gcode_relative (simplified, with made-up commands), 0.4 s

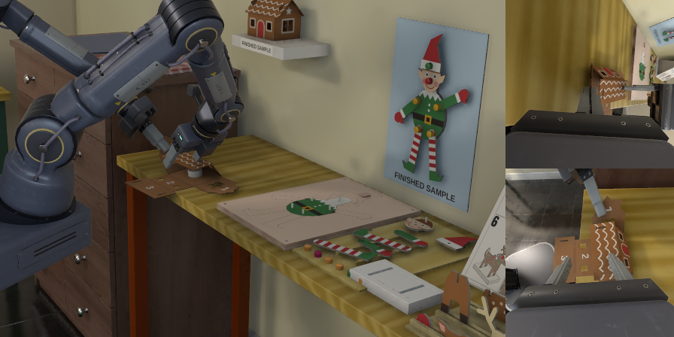R 443 -234 65, 24 62 -74, 94 -35 1, 71. L 520 -126 55, 13 -71 -70, -33 -69 64, 2. Base. Camera -999 -1220 629, 83 46 -32, 50 -87 3

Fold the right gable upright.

T1 G91 G1 X40.5 Y-38.0 Z20.7 A-9.3 B1.9 C7.3 S71.0
T2 G91 G1 X0.0 Y0.1 Z-0.4 A-0.2 B-0.1 C-0.1 S0.3
